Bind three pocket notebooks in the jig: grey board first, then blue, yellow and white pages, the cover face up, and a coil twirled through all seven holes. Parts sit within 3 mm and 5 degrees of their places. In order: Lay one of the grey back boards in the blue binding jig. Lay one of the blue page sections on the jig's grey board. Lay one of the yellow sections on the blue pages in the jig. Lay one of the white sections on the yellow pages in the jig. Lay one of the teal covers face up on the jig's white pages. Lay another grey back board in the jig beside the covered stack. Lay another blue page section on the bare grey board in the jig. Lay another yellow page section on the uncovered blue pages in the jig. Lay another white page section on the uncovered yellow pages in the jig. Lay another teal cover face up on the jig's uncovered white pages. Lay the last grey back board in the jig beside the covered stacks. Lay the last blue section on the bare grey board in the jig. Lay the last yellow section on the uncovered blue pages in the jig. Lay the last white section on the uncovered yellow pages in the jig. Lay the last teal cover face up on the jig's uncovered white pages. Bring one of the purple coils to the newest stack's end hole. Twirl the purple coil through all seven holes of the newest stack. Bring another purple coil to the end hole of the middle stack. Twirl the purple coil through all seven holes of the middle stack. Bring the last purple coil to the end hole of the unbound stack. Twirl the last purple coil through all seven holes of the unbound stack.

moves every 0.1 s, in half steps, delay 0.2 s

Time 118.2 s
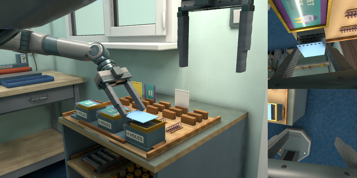C513 R543521380500600500569500428128e561451297 L500566437548571449573499569073e387502493

L509516489
L510516486
L507516489
L505512491
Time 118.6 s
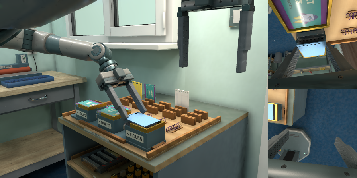C513 R543521380500600500569500428128e561451297 L501568436546574451573500569073e390502493

hold
hold
hold
hold
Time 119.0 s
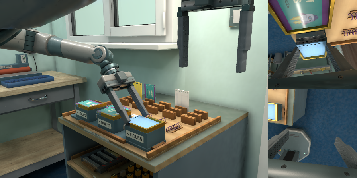C513 R543521380500600500569500428128e561451297 L502570435546574451573500569073e391503492

L500498498500500500512
hold
hold
L498498498
L496486501
